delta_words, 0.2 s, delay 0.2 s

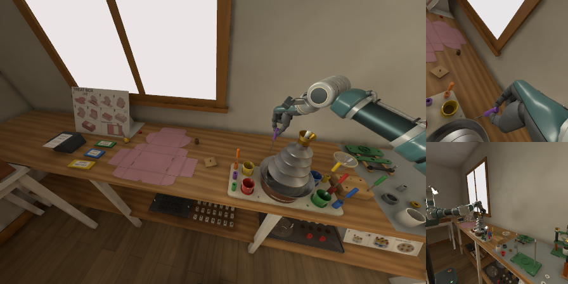R 259 344 467, 0 100 0, -30 0 96, 2, tips 15 33 124, 16 56 125, 7 45 62, -10 43 56, -22 42 51. Base. Camera 605, 0 66 75, 100 0 0

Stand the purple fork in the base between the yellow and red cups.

R left 93 down 29 near 33 ccw 10 close 2t501511497i502490497m500500500r500500500l501499501 B500500500
